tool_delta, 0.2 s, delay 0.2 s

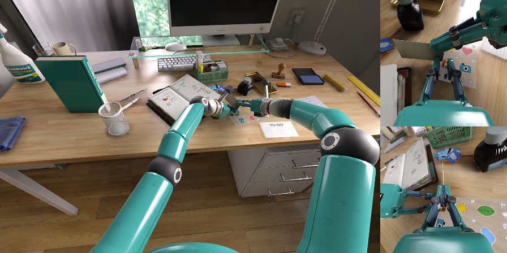R 227 556 619, -57 47 67, 82 34 46, 0. L 203 583 594, 73 53 42, 50 0 -87, 17. Camera 602, 0 76 65, 100 0 0

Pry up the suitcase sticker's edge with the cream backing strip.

R500500500 L499501501500500500500
